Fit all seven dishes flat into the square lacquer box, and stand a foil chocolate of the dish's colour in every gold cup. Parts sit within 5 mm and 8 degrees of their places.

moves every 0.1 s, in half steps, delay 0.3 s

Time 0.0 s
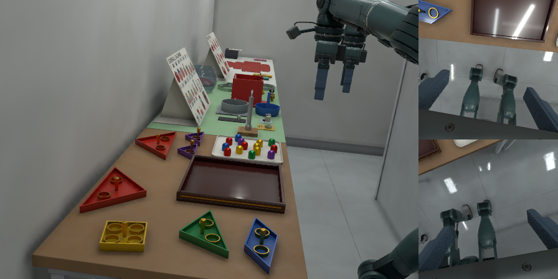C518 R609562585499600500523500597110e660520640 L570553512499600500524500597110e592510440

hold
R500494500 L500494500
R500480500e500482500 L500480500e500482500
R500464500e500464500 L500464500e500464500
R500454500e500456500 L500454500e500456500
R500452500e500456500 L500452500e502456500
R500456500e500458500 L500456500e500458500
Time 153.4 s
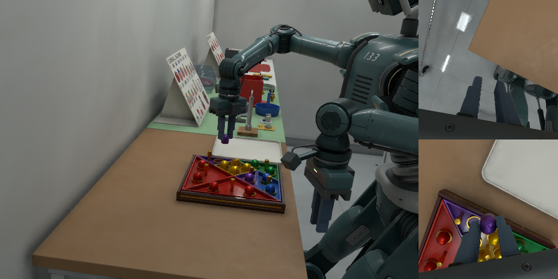C518 R516609567499600500581500559024e560533625 L559601432500600500487500599020e622546391

R497520495
R500504498500498500500
hold
hold
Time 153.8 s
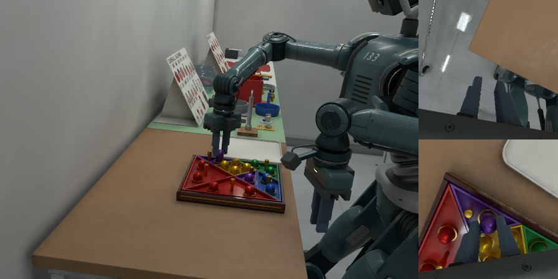C518 R514617562499600500579501561024e556538620 L559601432500600500487500599020e622546391

R500508500498500500500
R500514500
R500516500
R500514500
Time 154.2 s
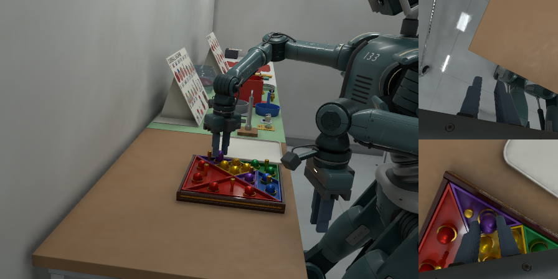C518 R514618562499600500579501562024e556538620 L559601432500600500487500599020e622546391

R500510500
hold
hold
R500500500500500500509
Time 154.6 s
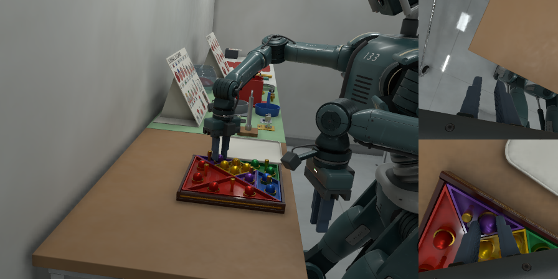C518 R514621562500600499579501562024e556540620 L559601432500600500487500599020e622546391

hold
hold
hold
R500478502
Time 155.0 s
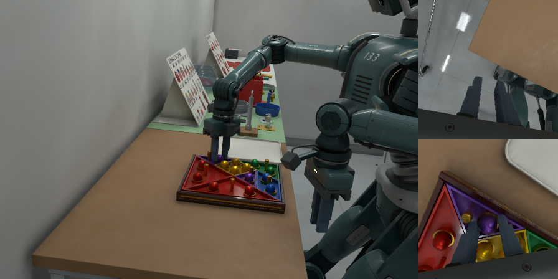C518 R514621562500600499579501562033e556540620 L559601432500600500487500599020e622546391

R499440504
R503416515
R505414536e526452534
R506432560e536462546
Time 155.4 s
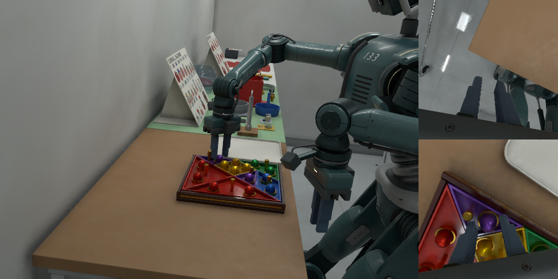C518 R514615562499600499579501562033e557537621 L558601432500600500487500599020e622546391

R510458584e546478556
R512482596
R511496598
R509502589502500500500
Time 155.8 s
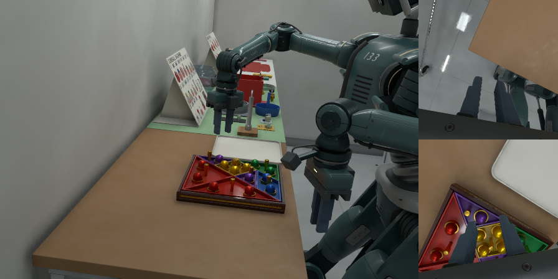C518 R516600575499600499579501562033e565529631 L559601432500600500487500599020e622547391

R508506575
R506506550
R504502523
hold
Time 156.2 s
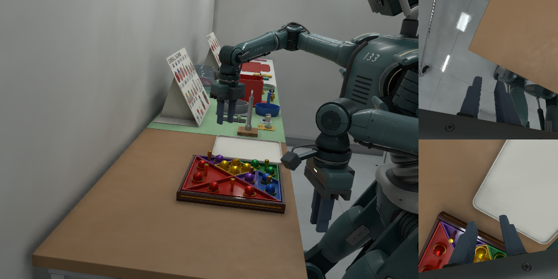C518 R518600594499600500579501562033e575530642 L559601432500600500487500599020e622547391

hold
hold
hold
hold
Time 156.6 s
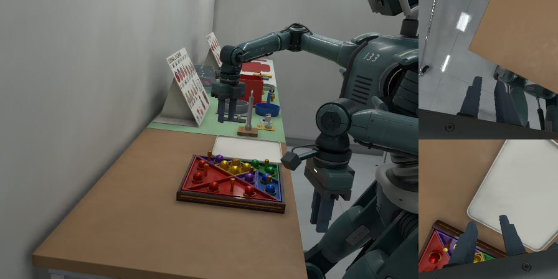C518 R518600597499600500579500562033e577531643 L559601432500600500487500599020e622547391

hold
hold
hold
hold
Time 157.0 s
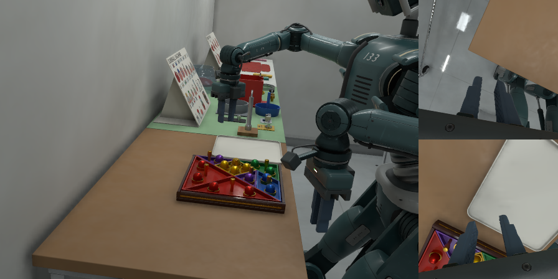C518 R518600597499600500579500562033e577531643 L559601432500600500487500599020e622547391

hold
hold
hold
hold
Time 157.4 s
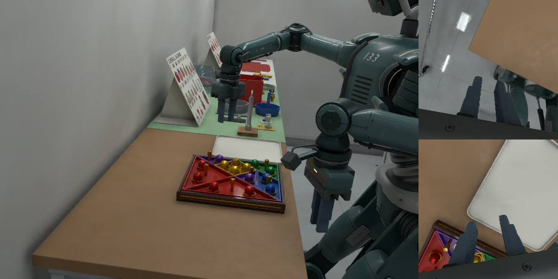C518 R518600597499600500579500562033e577531643 L559601432500600500487500599020e622547391

done
